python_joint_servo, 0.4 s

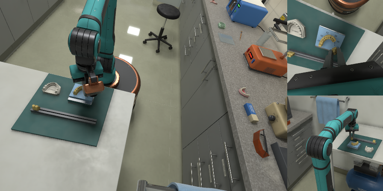R joints -26 -7 106 0 81 -28, 528 225 93, 0 0 -100, -81 59 0, 13. Camera 879 528 673, -62 -12 -78, -45 87 22
arm.servo_j([-0.449, -0.130, 1.851, 0.002, 1.417, -0.489])
arm.gripper.move(0.013)

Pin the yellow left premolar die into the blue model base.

arm.servo_j([-0.443, -0.145, 1.872, 0.001, 1.412, -0.417])
arm.gripper.move(0.000)
